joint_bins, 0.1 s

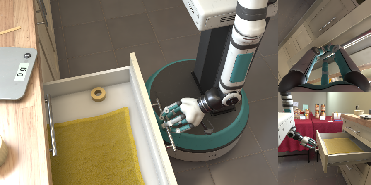R joints -82 67 111 89 -55 -3, 318 378 28, 81 -7 -58, 58 -5 81, 8, tips 0 -3 146, 12 0 148, 8 14 147, -8 15 147, -12 0 148. Torso joints 681. Camera 546 929 1044, -14 -57 -81, -97 26 -2

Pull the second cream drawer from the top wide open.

117 127 129 141 130 127 0 128 128 128 128 128 128 128 128 128 128 128 128 128 128 128 128
